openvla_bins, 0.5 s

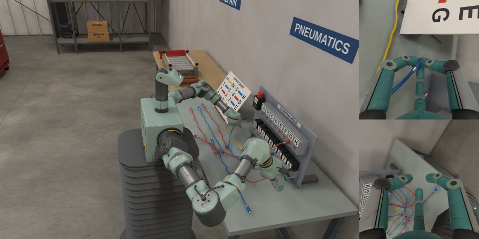R 413 254 1114, 57 62 54, -79 58 17, 32, tips 0 -24 146, 21 12 147, -20 12 147. L 416 26 2004, 27 18 95, 27 -96 11, 10, tips 0 11 142, 13 -4 144, -14 -5 144. Base. Camera 1112, 4 -85 -52

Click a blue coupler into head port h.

128 128 128 128 128 128 56 128 128 128 128 128 128 128 128 128 132 121 59 111 136 142 0 128 128 128 128 128 128 128 128 128 128 128 128
